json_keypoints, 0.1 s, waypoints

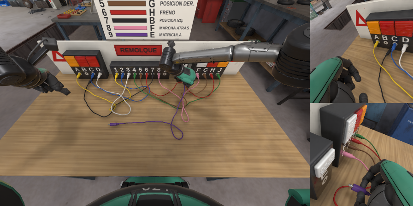R 580 -154 50, 33 -2 -94, -3 -100 0, 0, tips 18 35 106, 19 56 108, 7 45 63, -10 43 56, -22 42 51. L 435 351 139, 19 -16 -97, -64 -77 0, 13, tips 17 -27 106, 18 -67 108, 6 -44 74, -10 -41 66, -22 -39 59. Base. Head 0 46. Camera 129 0 450, 61 0 -79, 0 -100 0
{"right": {"points": [540.2, -151.7, 163.6, 580.7, -143.5, 50.5, 580.0, -163.7, 50.5], "thumb": [17.9, 35.5, 105.6], "index": [18.7, 56.2, 107.5], "middle": [6.7, 45.2, 62.8], "ring": [-10.1, 43.2, 55.7], "little": [-22.0, 42.2, 51.1]}, "left": {"points": [412.2, 369.8, 255.1, 424.5, 338.0, 138.8, 445.7, 363.8, 138.8], "thumb": [17.3, -27.1, 106.4], "index": [17.7, -67.1, 107.9], "middle": [6.3, -43.8, 74.3], "ring": [-10.1, -40.7, 65.8], "little": [-21.6, -39.0, 59.5]}, "base": [0.0, 0.0, 0.000], "head": [0.000, 0.799]}

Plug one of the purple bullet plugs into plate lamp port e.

{"right": {"points": [542.9, -152.0, 161.5, 583.8, -143.7, 48.6, 583.3, -163.7, 48.6], "thumb": [19.9, 47.5, 98.6], "index": [21.7, 44.2, 99.5], "middle": [6.7, 45.2, 61.8], "ring": [-10.3, 43.5, 55.5], "little": [-22.0, 42.2, 50.1]}, "left": {"points": [412.3, 369.2, 255.2, 424.3, 337.7, 138.8, 445.9, 364.0, 138.9], "thumb": [16.8, -26.1, 107.3], "index": [17.8, -67.5, 108.5], "middle": [6.3, -43.8, 74.4], "ring": [-10.1, -40.8, 65.4], "little": [-21.4, -39.0, 59.5]}, "base": [0.3, 0.0, 0.001], "head": [0.006, 0.792]}
